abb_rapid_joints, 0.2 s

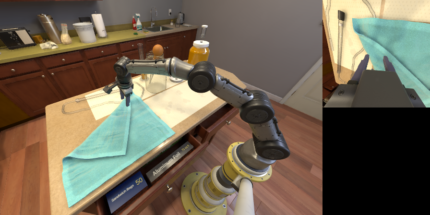R joints -31 39 21 38 -10 64 121, 579 312 78, 34 3 -94, -94 -5 -34, 43. Camera 66 450 497, 58 -44 -69, -61 -80 0
MoveAbsJ [-31.5,39.4,20.6,38.4,-9.7,63.7,121.0], vmax, fine, tool0;
g_MoveTo 43.2;

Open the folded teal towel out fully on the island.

MoveAbsJ [-35.5,35.4,22.9,42.8,-9.0,64.2,123.5], vmax, fine, tool0;
